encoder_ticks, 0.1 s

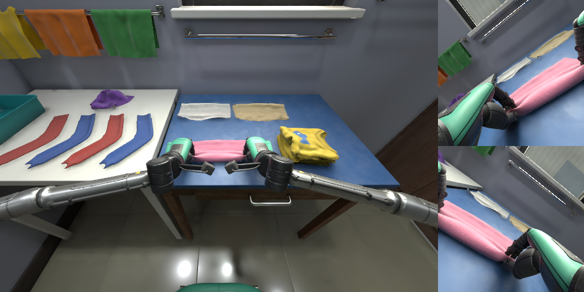R joints 65 50 -78 121 2 -66 84, 553 -102 774, 37 8 -92, 93 0 38, 5, tips 15 34 125, 22 53 126, 3 54 127, -13 47 122, -28 49 110. L joints 70 50 -85 121 2 -68 88, 548 100 773, 37 -7 -92, -93 -1 -38, 4, tips 15 -38 125, 21 -56 126, 4 -57 126, -13 -50 122, -28 -51 109. Torso joints 165. Base. Head 0 33. Camera 187 0 1206, 69 0 -72, 0 -100 0
2786,2621,1157,3423,2073,1292,3007,5,15,34,125,22,53,126,3,54,127,-13,47,122,-28,49,110,2847,2620,1086,3429,2076,1270,3054,4,15,-38,125,21,-56,126,4,-57,126,-13,-50,122,-28,-51,109,165,0,0,2048,2047,2424

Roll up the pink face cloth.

2791,2619,1160,3419,2094,1291,2998,0,21,74,104,18,29,115,5,40,119,-13,47,122,-28,49,110,2851,2619,1089,3425,2096,1271,3045,0,20,-78,103,20,-33,115,4,-44,120,-13,-49,122,-27,-51,109,164,0,0,2048,2047,2424
